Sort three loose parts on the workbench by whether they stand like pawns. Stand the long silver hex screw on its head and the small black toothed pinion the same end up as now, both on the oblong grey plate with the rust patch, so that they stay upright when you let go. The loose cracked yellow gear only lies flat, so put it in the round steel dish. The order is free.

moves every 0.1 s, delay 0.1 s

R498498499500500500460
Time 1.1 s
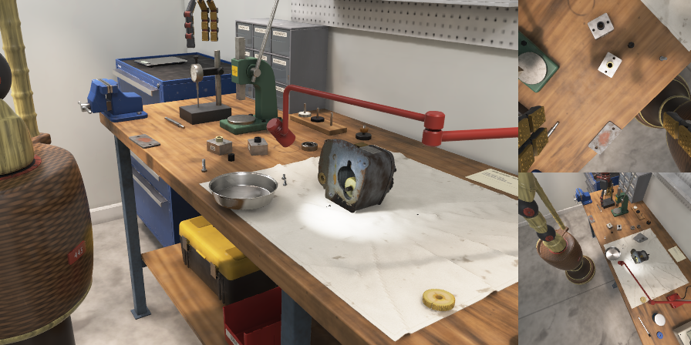C521 R461538590501600501475501403132e388440520

R500500492500500500460
R502503482500500500460
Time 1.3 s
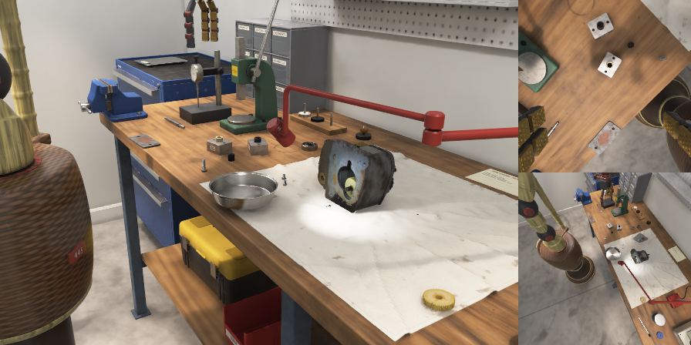C521 R461538590500600500475501403132e388440520

R504507468500500499500
R505510455
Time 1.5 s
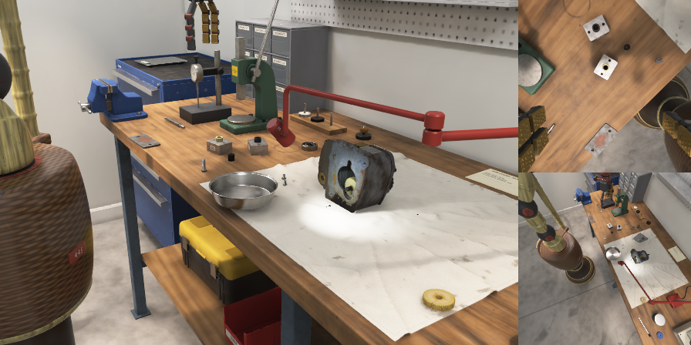C521 R462540585500600501475501403129e387440518

R506511448500499498460
R507512447499498497460
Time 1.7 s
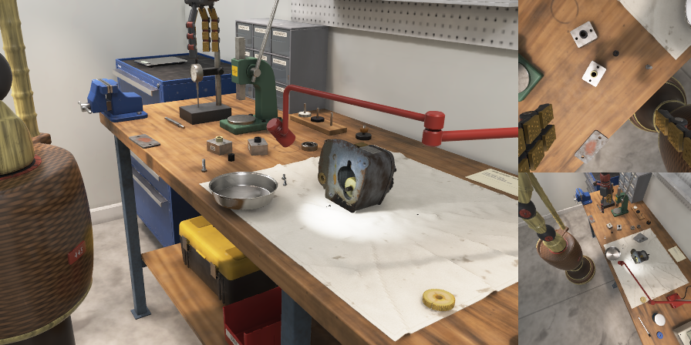C521 R464542575501600501476501403114e386438514

R507513447498498496460
R507513447498497496467
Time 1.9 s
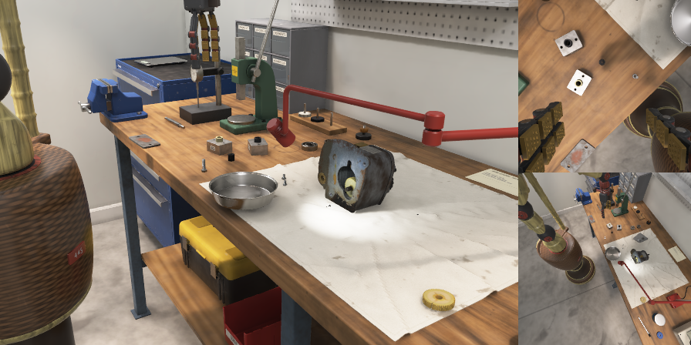C521 R465545563504600501477501403096e383437509

R508513447498497495500
R508513446498498495500
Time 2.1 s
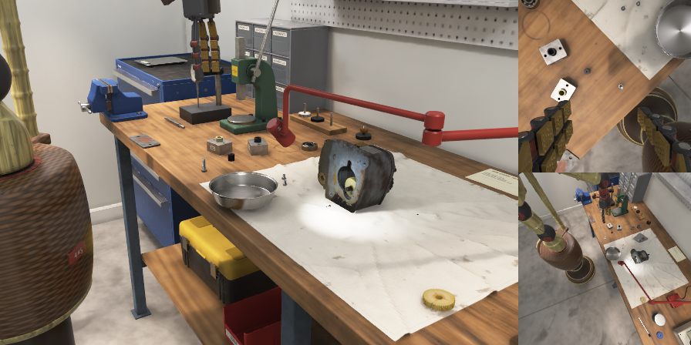C521 R468549552507600500479501402077e381437505

R508513446498497495500
R508513446498497495500
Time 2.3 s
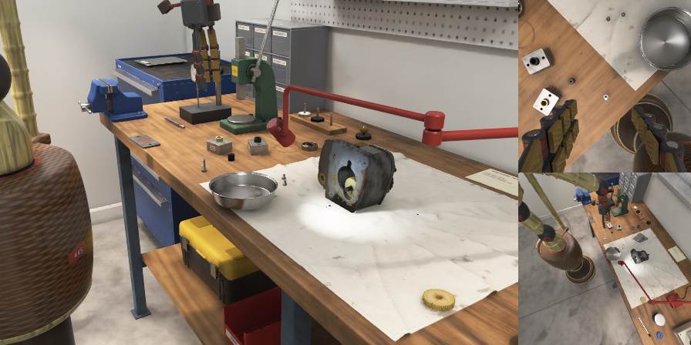C521 R470552540510599499481501402068e378437502

R507513446498497495500
R507512446498497495500
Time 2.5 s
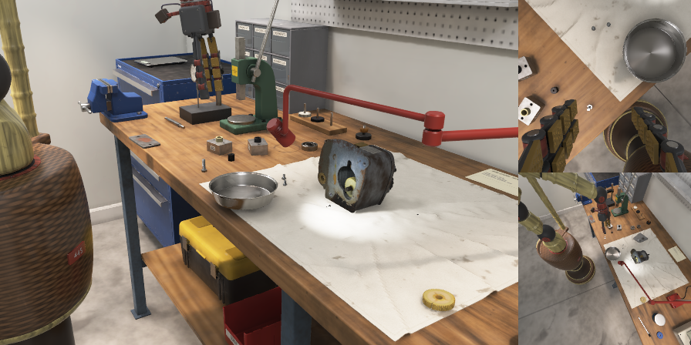C521 R472555529513599499483501401068e376436499

R508513446498497495500
R508513446498498494500
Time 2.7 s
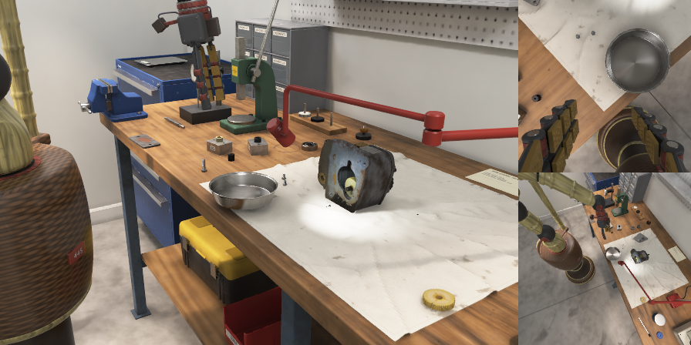C521 R474558517517599499486501401068e375437497

R508513446499498494500
R508513446499497495500
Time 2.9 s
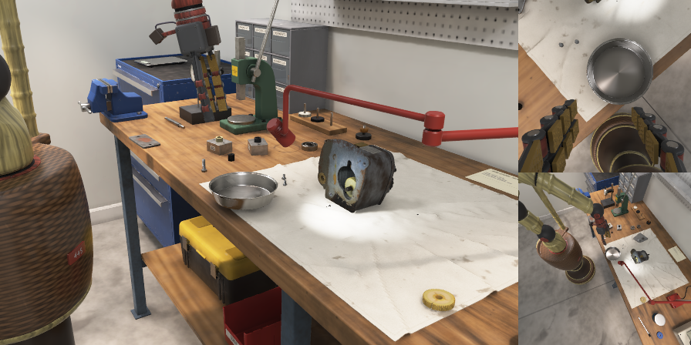C521 R476561506521598499487501401068e374437495

R508513446498497495500
R508513446498497495500
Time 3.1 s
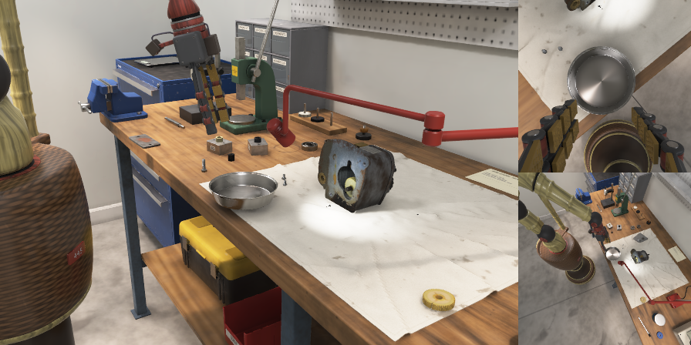C521 R478565494524597499490502401068e375437493

R508513446498497495500
R509513446498498494500
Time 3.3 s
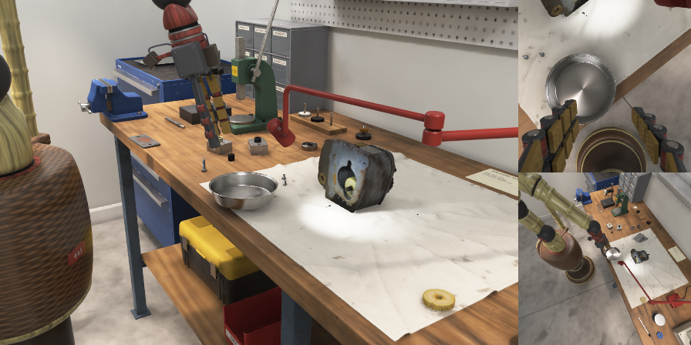C521 R480568483527596499492501400068e377438491

R509513446499498494500
R508514446499498495500
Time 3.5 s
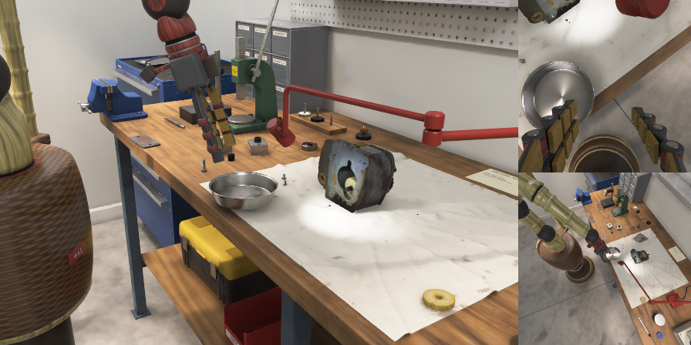C521 R482571471531595499494501400068e380439489

R508513445499497495500
R508513446498497495500
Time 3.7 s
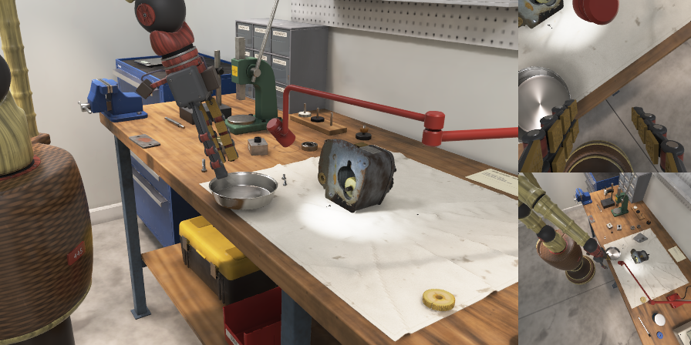C521 R484574459535594500496502400068e383441485

R511513447498498495500
R515514448499498494500
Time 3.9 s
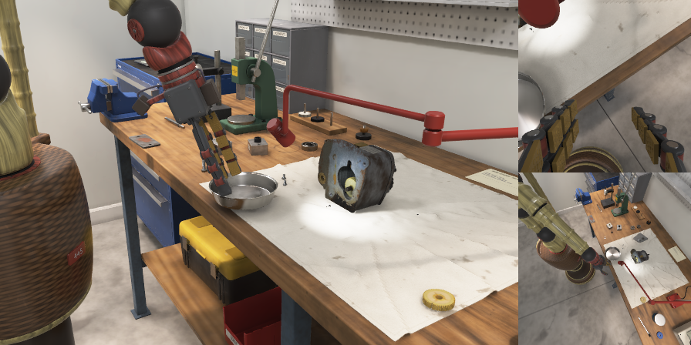C521 R486577448538593500498501400068e387443481

R522514451499497494500
R531514456499497495500
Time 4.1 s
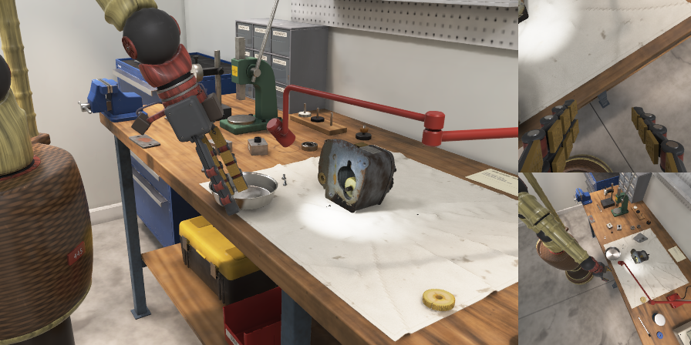C521 R490581437541591501500501400068e391447475

R539513464499498495500
R545513471499498494500
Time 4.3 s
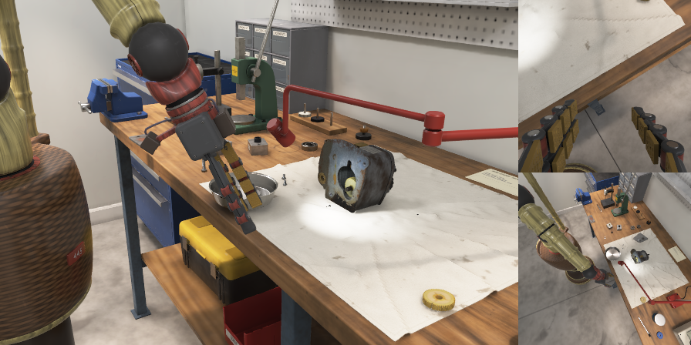C521 R497584428544590502503501400068e398452469

R549511478499498494500
R552509482500497494500
